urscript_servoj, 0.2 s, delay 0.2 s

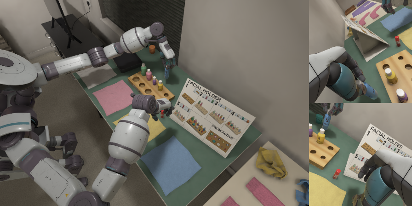R joints 135 65 -86 109 -103 69 -144, 773 -299 185, 0 0 -100, 98 20 0, 48, tips 21 24 153, 30 92 154, 6 92 155. L joints 117 10 -37 45 72 -90 -45, 986 49 188, 0 0 -100, -34 94 0, 9, tips 22 -42 153, 29 -69 154, 5 -74 155. Torso joints 279. Base. Camera 506 -806 1054, 25 55 -80, 91 -42 -1
servoj([2.3544, 1.1264, -1.4966, 1.9067, -1.8024, 1.2103, -2.5146]) # right
rq_move(152) # right
set_thumb([0.021, 0.024, 0.153]) # right
set_index([0.030, 0.092, 0.154]) # right
set_middle([0.006, 0.092, 0.155]) # right
servoj([2.0457, 0.1813, -0.6520, 0.7907, 1.2489, -1.5770, -0.7774]) # left
rq_move(236) # left
set_thumb([0.022, -0.042, 0.153]) # left
set_index([0.029, -0.069, 0.154]) # left
set_middle([0.005, -0.074, 0.155]) # left
set_torso([0.279])
set_base([0.000, 0.000, 0.0000])

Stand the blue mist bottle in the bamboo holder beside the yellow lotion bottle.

servoj([2.3540, 1.1266, -1.4965, 1.9073, -1.8027, 1.2094, -2.5140]) # right
servoj([2.0339, 0.0843, -0.6582, 0.8154, 1.2925, -1.6338, -0.8564]) # left
rq_move(255) # left
set_thumb([0.022, -0.055, 0.149]) # left
set_index([0.029, -0.063, 0.152]) # left
set_middle([0.006, -0.068, 0.152]) # left
set_base([0.000, 0.000, 0.0001])
